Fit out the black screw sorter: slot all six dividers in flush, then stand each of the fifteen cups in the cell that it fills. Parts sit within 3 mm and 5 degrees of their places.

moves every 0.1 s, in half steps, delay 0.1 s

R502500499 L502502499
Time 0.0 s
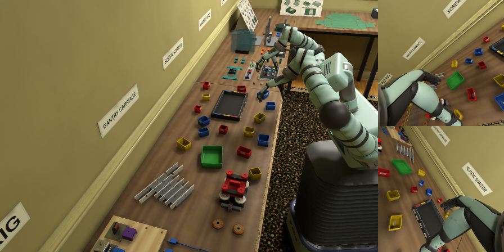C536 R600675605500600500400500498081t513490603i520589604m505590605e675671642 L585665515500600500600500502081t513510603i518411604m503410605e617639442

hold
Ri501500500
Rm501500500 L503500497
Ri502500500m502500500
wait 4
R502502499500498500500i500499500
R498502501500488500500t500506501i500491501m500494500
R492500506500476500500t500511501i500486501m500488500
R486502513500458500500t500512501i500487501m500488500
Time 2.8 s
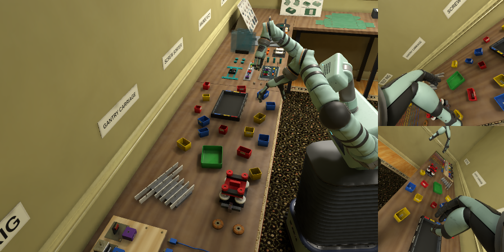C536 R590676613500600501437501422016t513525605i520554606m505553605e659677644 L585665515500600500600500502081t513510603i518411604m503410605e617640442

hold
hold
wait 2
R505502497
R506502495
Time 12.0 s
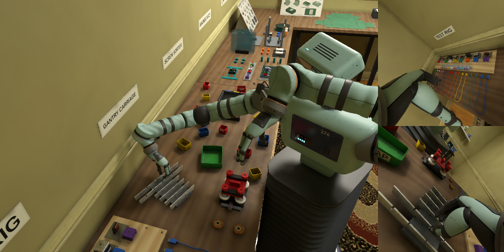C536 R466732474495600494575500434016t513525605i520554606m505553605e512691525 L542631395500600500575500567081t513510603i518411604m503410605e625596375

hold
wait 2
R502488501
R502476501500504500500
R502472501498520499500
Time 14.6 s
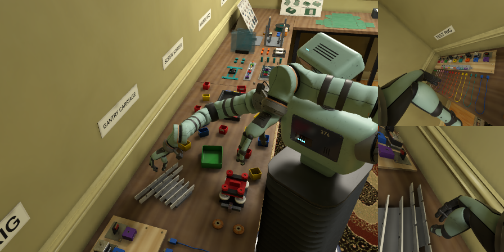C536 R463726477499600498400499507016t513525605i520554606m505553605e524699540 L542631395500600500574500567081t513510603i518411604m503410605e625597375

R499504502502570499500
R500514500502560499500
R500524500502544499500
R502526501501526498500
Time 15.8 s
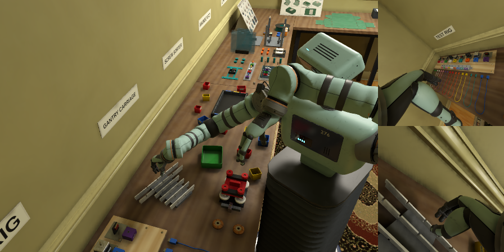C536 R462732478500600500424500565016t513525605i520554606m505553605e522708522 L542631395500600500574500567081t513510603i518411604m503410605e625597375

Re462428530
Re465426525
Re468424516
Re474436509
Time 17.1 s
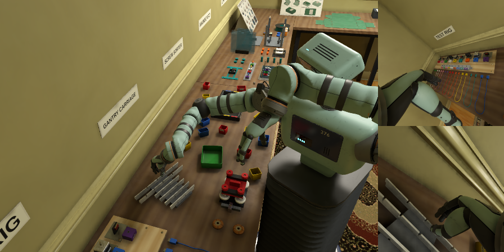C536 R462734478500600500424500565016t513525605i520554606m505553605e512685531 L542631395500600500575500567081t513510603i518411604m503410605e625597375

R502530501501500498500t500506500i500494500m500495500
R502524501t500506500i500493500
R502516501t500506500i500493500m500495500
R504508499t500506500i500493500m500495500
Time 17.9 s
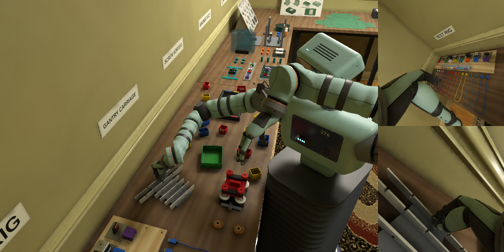C536 R461741478501600500424500565000t513532606i521545606m505545606e513689530 L542631395500600500575500567081t513510603i518411604m503410605e625597375

Rt501513495i498493498m500496497
Ri498492497
Rt501511496
R502500501
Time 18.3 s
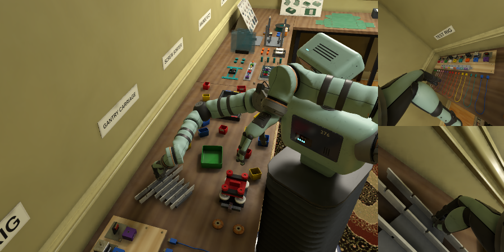C536 R461741478501600500424500565000t513534605i520545606m506545605e513689530 L542631395500600500575500567081t513510603i518411604m503410605e625597375

Rm499496498
hold
hold
hold
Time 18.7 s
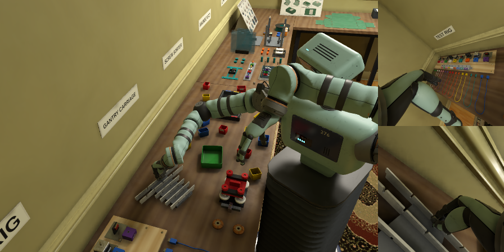C536 R461741478501600500424500565000t513534605i521544606m505545605e513689530 L542631395500600500574500567081t513510603i518411604m503410605e625597375

R502500499e510522495
Re520546489
Re525556485
Re528556481
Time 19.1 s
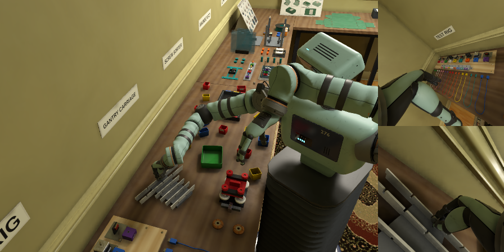C536 R461741478501600500424501565000t513534605i521544606m505545605e515694529 L542631395500600500574500567081t513510603i518411604m503410605e625596375

Re519538485
hold
R502500501
hold
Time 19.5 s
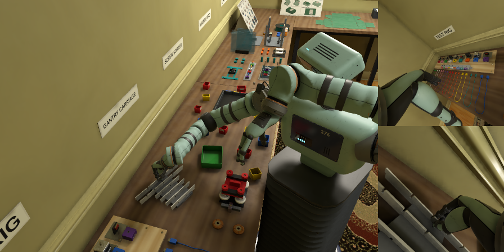C536 R462741478501600500424501565000t513534605i521544606m505545605e519702527 L542632395500600500574500567081t513510603i518411604m503410605e625597375

hold
R502488501
R502474501
R504456499
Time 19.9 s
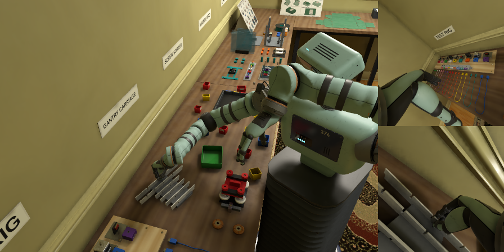C536 R461740478501600500424500565000t513534605i521544606m505545605e519702527 L542631395500600500575500567081t513510603i518411604m503410605e625597375

R504440499
R512436501500492500500
R522438504500480500500
R536448511500460500500
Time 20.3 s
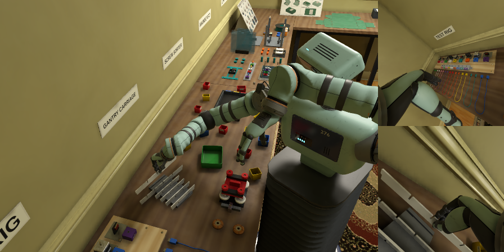C536 R462728478500600500422500563000t513534605i521544606m505546605e517699528 L542631395500600500575500567081t513510603i518411604m503410605e625597375

R552458513500444500500
R560466516500436500500
R558470515500436500500
R556472514500438500500
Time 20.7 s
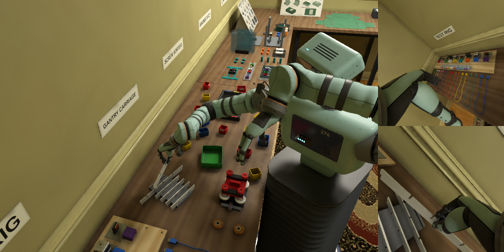C536 R472718481500600500404500529000t513534605i521544606m505546605e522695542 L542631395500600500575500567081t513510603i518411604m503410605e625597375

R553476511500444500500e540498549
R540482507500458500500
R526490505500472500500
R513496504500486500500
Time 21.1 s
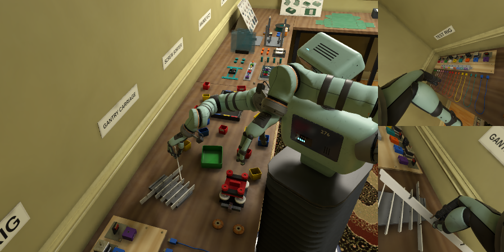C536 R483712483499600500401499488000t513534605i521544606m505546605e530694553 L542631395500600500574500567081t513510603i518411604m503410605e625597375

hold
hold
hold
hold
B499499500
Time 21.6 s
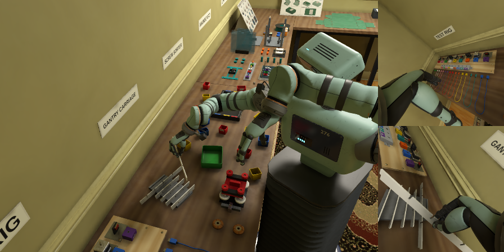C536 R484712484499600500402499482000t513534605i521544606m505546605e532694554 L542631395500600500575500567081t513510603i518411604m503410605e625597375

B494497500
Rt503511496 B487494500
B480490500
B473486500
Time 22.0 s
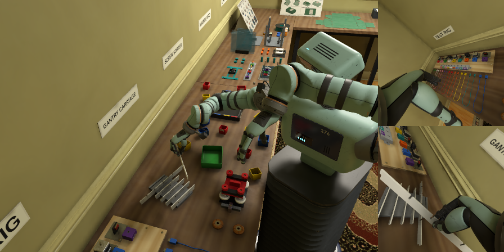C536 R485712487500600500402500482000t513534605i521544606m505546605e533694557 L543632398500600500575500567081t513510603i518411604m503410605e626596378

B466483500
B461480499
B456478499
B452475500
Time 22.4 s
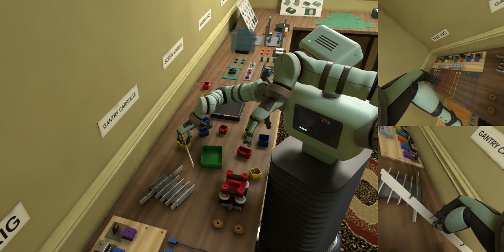C536 R492712505499600500402499483000t513534605i521544606m505546605e539694573 L550631416500600500575500567081t513510603i518411604m503410605e632596393

B447473500
B444472499
B441471499
B439469499
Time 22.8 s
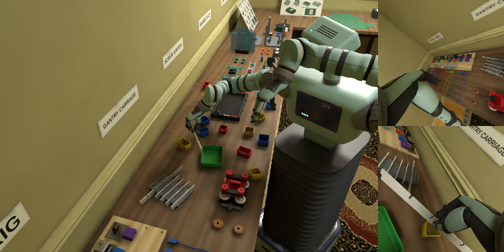C536 R502712530499600500402499483000t513534605i521544606m505546605e549694597 L559631441500600500575500566081t513510603i518411604m503410605e641596417

B438468499
B438468499
B438469499
B439470500
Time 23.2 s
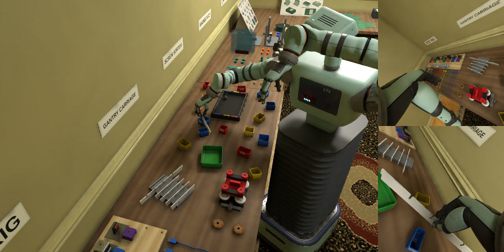C536 R513712559499600500401499483000t513534605i521544606m505546605e560694626 L570631470500600500575500566081t513510603i518411604m503410605e652597445

B442470500
B444471499
B447474499
B452476499
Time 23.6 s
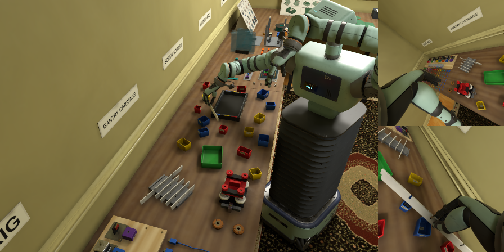C536 R524712586499600500401499483000t513534605i521544606m505546605e571694653 L581631497500600500575500566081t513510603i518411604m503410605e663597473

B457478500
B462480500
B467483500
B473487499
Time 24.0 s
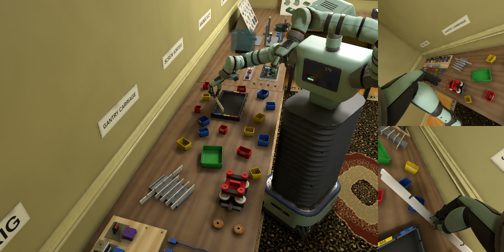C536 R532712606499600500401499483000t513534605i521544606m505546605e579694673 L589631517500600500575500566081t513510603i518411604m503410605e671597493

B480490499
B487493500
hold
hold
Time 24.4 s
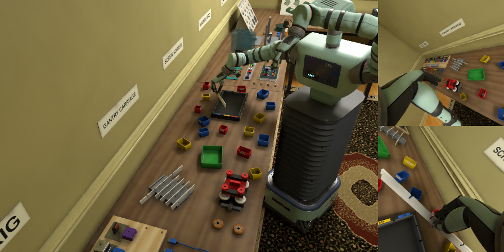C536 R535712614499600500401499483000t513534605i521544606m505546605e583694683 L592631525500600500575500566081t513510603i518411604m503410605e675597503

hold
hold
hold
hold
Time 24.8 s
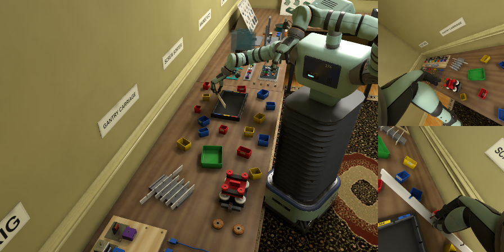C536 R535712613499600500401499483000t513534605i521544606m505546605e583694684 L591632524500600500575500566081t513510603i518411604m503410605e675597503

hold
hold
hold
hold
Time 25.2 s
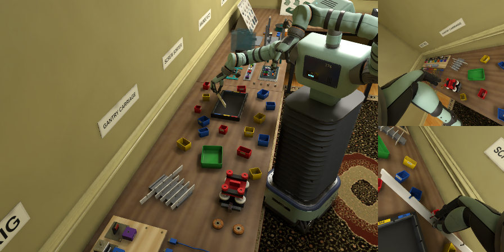C536 R535712614499600500401499483000t513534605i521544606m505546605e583694684 L592631524500600500575500566081t513510603i518411604m503410605e675597503

hold
R504492501e492460512 L505492504e501492504
R504474501e486404527 L507474504e505474510
R504458501499500502500e485372529 L508460502499500502500e507458512
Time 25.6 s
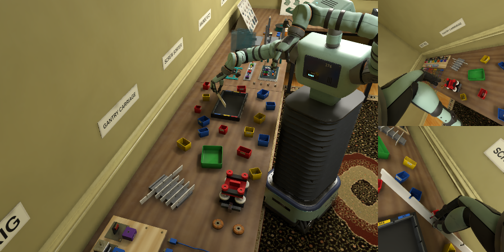C536 R535710614499600500401499483000t513534605i521544606m505546605e583691685 L592630525500600500575500566081t513510603i518411604m503410605e675596503

R504454501e487368521 L508456502e505454512
R504458501e490376512 L504460499e501458511
R502468501e490392505 L499470496e498464508
R501484498501500498500e492412500 L498488493e495480503
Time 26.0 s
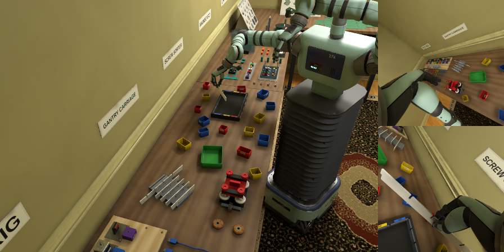C536 R535700614498600500401498483000t513534605i521544606m505546605e580663690 L592620525500600500575501566081t513510603i518411604m503410605e677586506

R501498498e492444498 L499502496501500498500
hold
hold
hold
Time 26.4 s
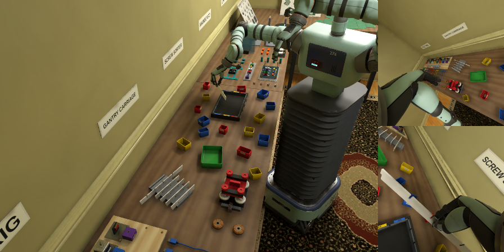C536 R535699614499600500401499483000t513534605i521544606m505546605e579650690 L591619524501600500575499566081t513510603i518411604m503410605e676584506

hold
R508504502500488500500
R512510503500474500500
R517514505500460500500
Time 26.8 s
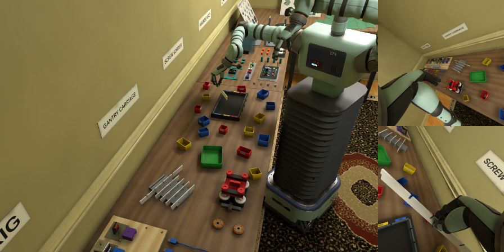C536 R536700614500600500403500477000t513534605i521544606m505546605e580650691 L592619524501600500575500566081t513510603i518411604m503410605e677584506

R522520504500446500500
R525524507500436500500
R529524508499430502500
R527524508499430502500e529514521
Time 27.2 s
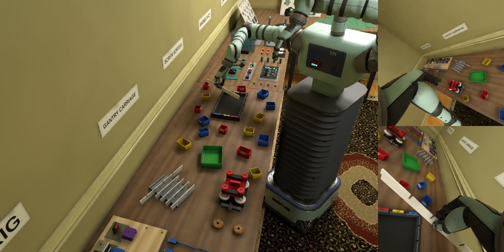C536 R540704615500600500421500438000t513534605i521544606m505546605e587654697 L592619524501600500575500566081t513510603i518411604m503410605e676584506

R525524507500432500500e517512511
R527526508500432500500e511512505
R527526508500428500500e502516499
R529526508502426501500e496522493
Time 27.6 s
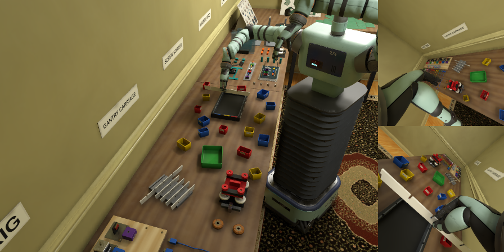C536 R546710617500600499463499407000t513534605i521544606m505546605e592658700 L592619524501600500575500566081t513510603i518411604m503410605e676584506

R529526507501428502500
R527524506500430500500
R527524508500432500500
R527524508500430500500
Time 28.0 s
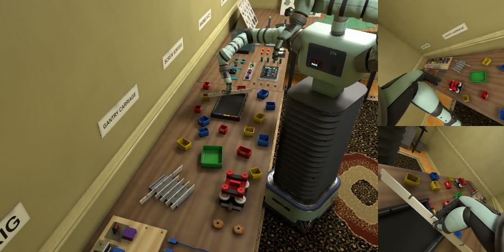C536 R551716619500600499516499401000t513534605i521544606m505546605e591663698 L592619524501600500575500566081t513510603i518411604m503410605e676584506

R529524507500428500500
R527524506500430500500
R525524507502434501500
R527524508502432501500
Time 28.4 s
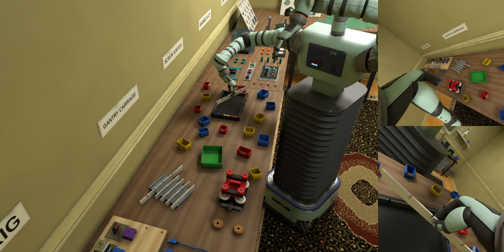C536 R557721620500600499565499424000t513534605i521544606m505546605e586667693 L592619524501600500575500566081t513510603i518411604m503410605e677584506

R527526508500432500500
R523528507500444500500
R518530503502458501500
R512528501502476501500
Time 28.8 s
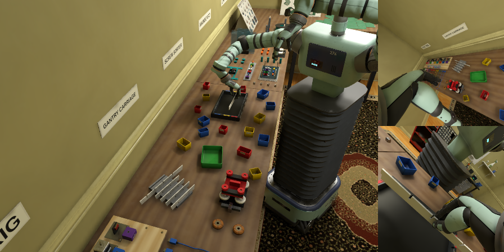C536 R562727622500600499592499461000t513534605i521544606m505546605e581670687 L592619524501600500575500566081t513510603i518411604m503410605e677584506

R508524502500490500500
hold
R502504501
R502502499501500502500
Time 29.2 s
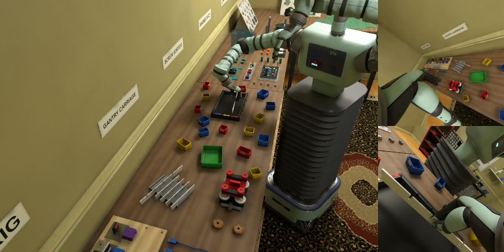C536 R563731622501600499595499468000t513534605i521544606m505546605e580673684 L592619524501600500575500566081t513510603i518411604m503410605e677584506

hold
hold
R502508501495508494500
R503514503493516490500
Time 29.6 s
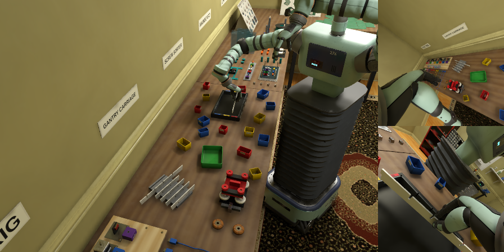C536 R563731622500600499595500468000t513534605i521544606m505546605e580673684 L592619524501600500575500566081t513510603i518411604m503410605e677584506

R504516501496512493500
R502514501
R502510501
R504508501
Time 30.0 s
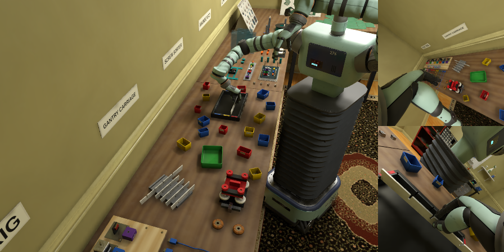C536 R563735622505600496592494461000t513534605i521544606m505546605e582676685 L592619525501600500575500566081t513510603i518411604m503410605e677584506

R504510501
R502510501
R502506499
hold
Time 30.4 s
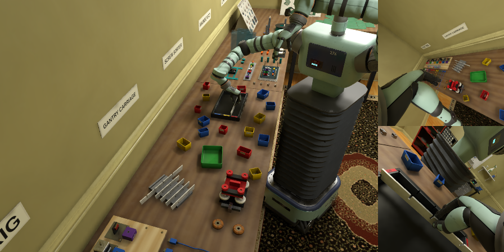C536 R563736623505600497592494462000t513534605i521544606m505546605e582677684 L592619524501600500575500566081t513510603i518411604m503410605e677584506

hold
R502504501502498499500
R502506501
hold
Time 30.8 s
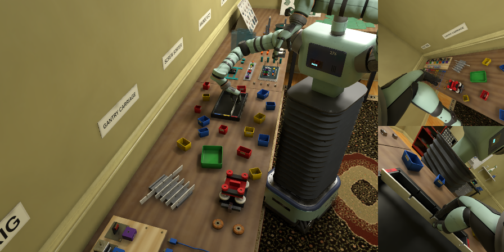C536 R563737622506600498592494462000t513534605i521544606m505546605e582677684 L592619524501600500575500566081t513510603i518411604m503410605e677584506

R502504501
R502504501
R502504501
R504506501
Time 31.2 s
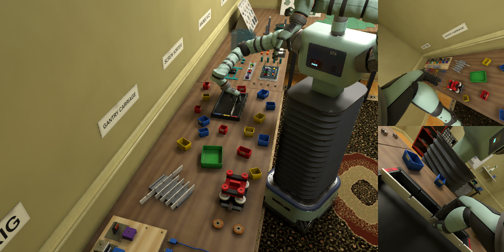C536 R563738623506600498592494462000t513534605i521544606m505546605e582678683 L592619524501600500575500566081t513510603i518411604m503410605e677584506

R504506499
R502504499502500501500
R502504501
R502504501502500501500
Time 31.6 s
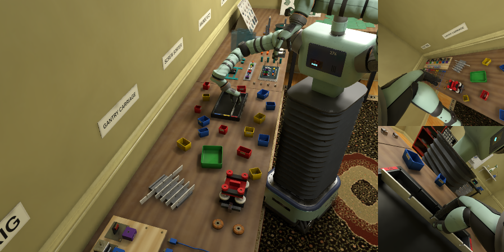C536 R563739622506600498592494462000t513534605i521544606m505546605e582678683 L592619524501600500575500566081t513510603i518411604m503410605e677584506

hold
hold
R502504501
R502508501t501508497i498494498m500496498
